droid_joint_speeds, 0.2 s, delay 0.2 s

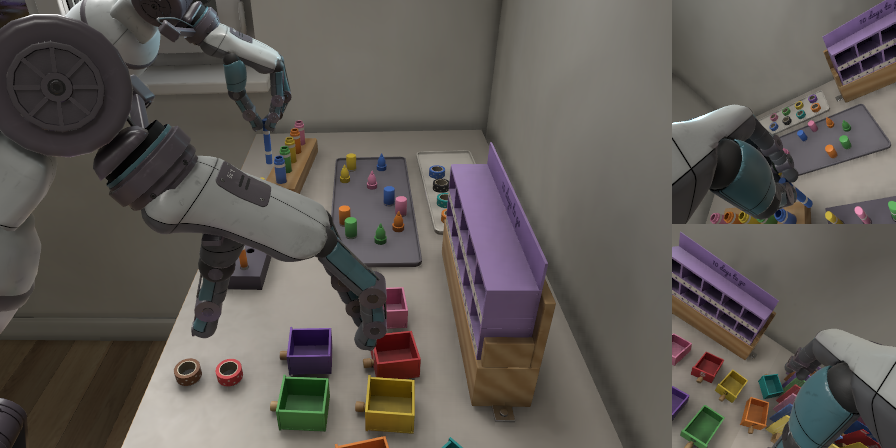R joints 36 23 -25 110 18 -93 30, 684 -154 228, 0 0 -100, 100 0 0, 119, tips 21 -14 152, 30 130 154, 6 130 155. L joints 13 35 0 121 21 -86 28, 587 385 201, 4 1 -100, -97 -24 -4, 1, tips 22 -46 153, 34 -67 155, 9 -68 155. Torso joints 568. Base. Camera 752 -498 554, -4 83 -55, 100 2 -4

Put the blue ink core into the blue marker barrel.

[0.00, 0.00, 0.00, 0.00, 0.00, 0.00, 0.00, 0.00, 0.000, 0.000, 0.000, 0.000, 0.000, 0.000, 0.000, 0.000, 0.000, -0.03, 0.11, 0.16, -0.14, 0.20, 0.14, -0.18, 1.00, 0.000, 0.000, 0.000, 0.000, 0.000, 0.000, 0.000, 0.000, 0.000, 0.000, 0.000, 0.000, 0.00]
